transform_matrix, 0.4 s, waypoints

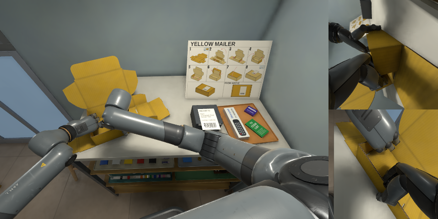R 514 59 17, -28 -15 -95, 83 46 -32, 19, tips 17 22 123, 24 56 121, 6 60 120, -14 61 120. L 588 191 39, 79 11 -60, -14 99 0, 0, tips 16 -38 123, 24 -52 124, 6 -52 124, -13 -51 120. Base. Head -17 50. Camera 117 -23 593, 62 -19 -76, -29 -96 0
right matrix: -0.482 0.831 -0.277 0.514 0.876 0.457 -0.153 0.059 -0.001 -0.316 -0.949 0.017; gripper: 0.019; thumb: 0.017 0.022 0.123; index: 0.024 0.056 0.121; middle: 0.006 0.060 0.120; ring: -0.014 0.061 0.120
left matrix: -0.597 -0.140 0.790 0.588 -0.088 0.990 0.109 0.191 -0.797 -0.004 -0.604 0.039; gripper: 0.000; thumb: 0.016 -0.038 0.123; index: 0.024 -0.052 0.124; middle: 0.006 -0.052 0.124; ring: -0.013 -0.051 0.120
base: 0.000 0.000 0.000
head: -0.295 0.874

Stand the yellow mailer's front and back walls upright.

right matrix: -0.475 0.826 -0.302 0.516 0.880 0.446 -0.164 0.055 -0.001 -0.344 -0.939 0.003; gripper: 0.028; thumb: 0.017 0.024 0.123; index: 0.025 0.066 0.124; middle: 0.006 0.071 0.125; ring: -0.014 0.064 0.121
left matrix: -0.669 -0.143 0.730 0.583 -0.109 0.990 0.095 0.191 -0.736 -0.016 -0.677 0.021; thumb: 0.025 -0.067 0.109; index: 0.023 -0.038 0.118; middle: 0.006 -0.047 0.121; ring: -0.013 -0.046 0.117
head: -0.294 0.873
